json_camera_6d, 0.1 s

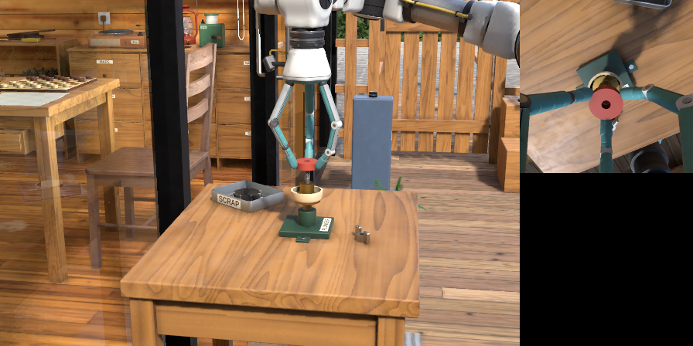R 84 -21 1343, 2 96 27, 93 -12 35, 35, tips 0 -24 199, 21 13 199, -20 12 199. Camera 1296, -2 -96 -27
{"arm": {"position": [0.084, -0.021, 1.343], "rotation": [-0.369, -0.245, 0.897, 0.929, -0.115, 0.351], "gripper": 0.035, "thumb": [0.000, -0.024, 0.199], "index": [0.021, 0.013, 0.199], "middle": [-0.020, 0.012, 0.199]}}

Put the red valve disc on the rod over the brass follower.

{"arm": {"position": [0.085, -0.016, 1.345], "rotation": [-0.369, -0.244, 0.897, 0.929, -0.115, 0.351], "gripper": 0.021, "thumb": [0.000, -0.016, 0.196], "index": [0.007, 0.006, 0.195], "middle": [-0.006, 0.003, 0.195]}}
